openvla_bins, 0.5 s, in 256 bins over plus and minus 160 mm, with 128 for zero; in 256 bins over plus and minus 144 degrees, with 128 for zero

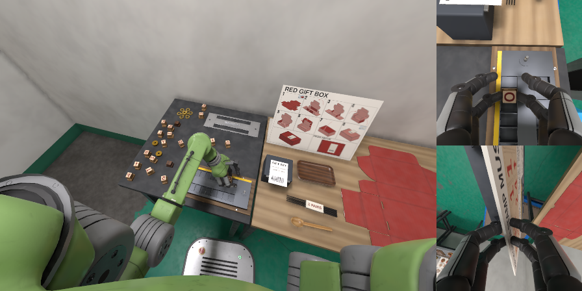R 657 426 235, 34 65 67, 0 -72 70, 0, tips 19 -7 145, 18 7 146, -18 7 146, -18 -6 146. L 64 147 729, 51 60 61, -28 79 -54, 40, tips 18 28 147, 18 -28 147, -18 -17 143, -18 19 143. Base. Head 8 55. Camera 1555, 0 -57 -82

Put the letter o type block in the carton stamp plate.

128 128 128 128 128 128 1 128 128 128 128 128 128 128 128 128 128 128 128 103 99 120 126 122 127 81 128 128 128 128 128 128 128 120 132 128 135 132 128 128 128 128 128
